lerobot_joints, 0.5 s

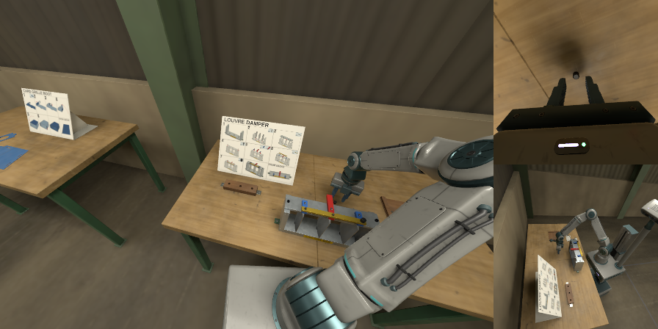R joints 65 38 44 111 -38 46 28, 462 -248 48, 0 -1 -100, -47 -88 1, 35. Torso joints 464. Base. Camera 6 153 679, 72 3 -69, 4 -100 0
{"j1.pos": 65.4, "j2.pos": 38.4, "j3.pos": 44.1, "j4.pos": 111.2, "j5.pos": -37.7, "j6.pos": 45.7, "j7.pos": 28.0, "grip.pos": 32, "t1.pos": 463.6, "forward.pos": 0.0, "left.pos": 0.0, "turn_left.pos": 0.0}

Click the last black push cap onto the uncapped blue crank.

{"j1.pos": 63.2, "j2.pos": 41.1, "j3.pos": 40.7, "j4.pos": 112.2, "j5.pos": -40.6, "j6.pos": 41.3, "j7.pos": 30.0, "grip.pos": 32, "t1.pos": 463.6, "forward.pos": 0.0, "left.pos": 0.0, "turn_left.pos": 0.0}
